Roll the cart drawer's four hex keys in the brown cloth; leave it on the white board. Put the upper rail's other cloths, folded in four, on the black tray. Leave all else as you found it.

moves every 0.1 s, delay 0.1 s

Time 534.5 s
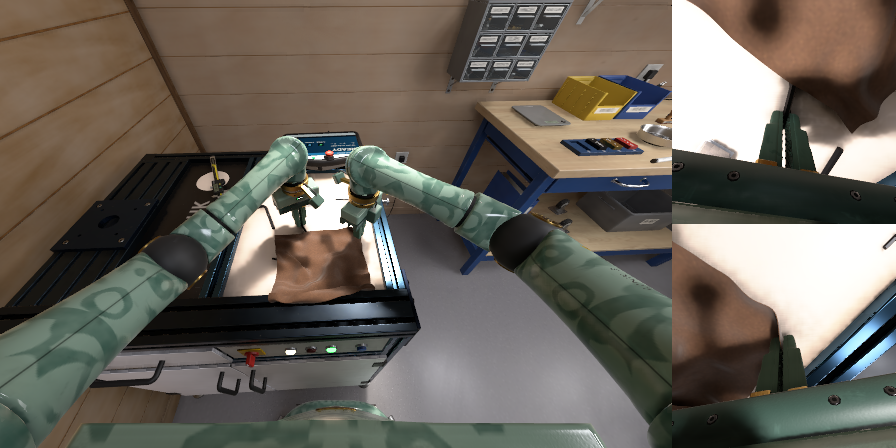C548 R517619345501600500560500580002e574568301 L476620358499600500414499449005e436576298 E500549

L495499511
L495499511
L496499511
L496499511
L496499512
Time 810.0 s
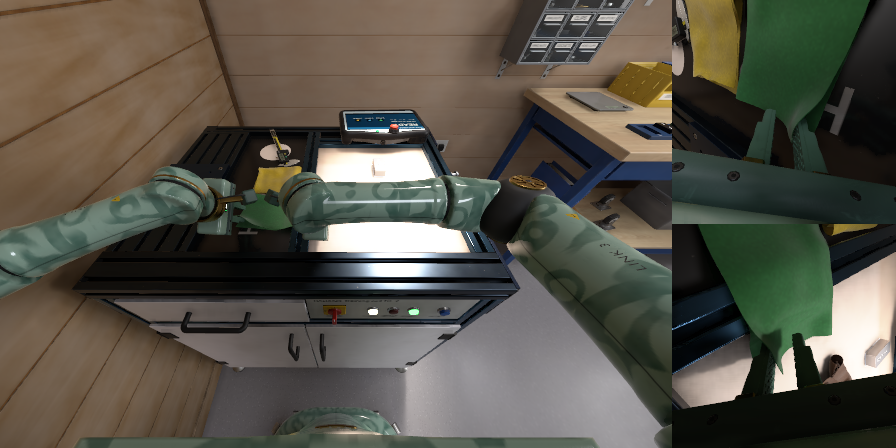C548 R493601345505580560506439579020e563554305 L442601349505580560494560420020e380560274 E500549

R499496488 L499496488
R499497489 L499496488
R500497489 L500497489
R500498493 L500498493
L500499498
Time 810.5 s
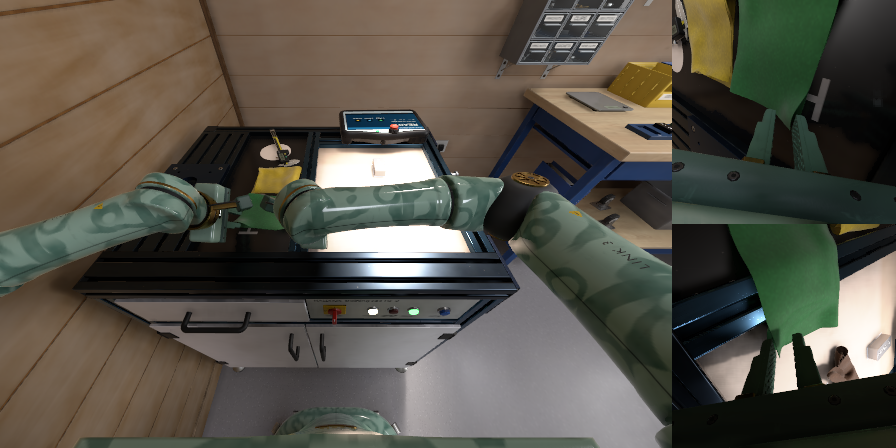C548 R493599339505579561506439579020e563553306 L441600343505580560494560420020e378559271 E500549

hold
hold
hold
R500490496500500500503 L500494499498497500503
R500482493500500500504 L501489499496494500504
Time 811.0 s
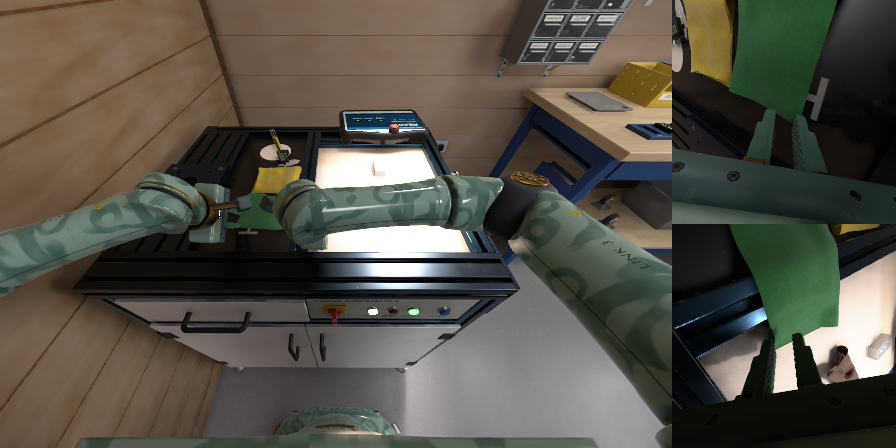C548 R493599339505579561506439579020e563553306 L441600343505580560494560420020e378559271 E500549

R500479493 L502488498494493501500
R501481493 L502489499494492500500
R506487494500499500500 L501492501494490499500
R512492496 L500497503494487498503
R515495496501499499500 L501499504494485498500
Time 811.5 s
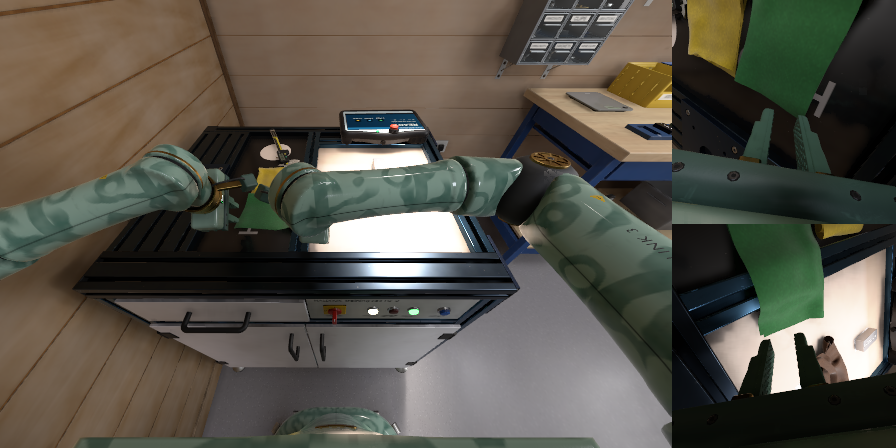C548 R494590336504579561506439579024e564547307 L442594343497586552506552415024e382556277 E500549

R516496496501498499500 L501499505494485498500
R515495496501498500500 L501499504493485497500
R515495496501499500500 L501499504493485497500
R515495496501499500500 L500498504494485498500
R515496496501499500500 L500499503494485498504
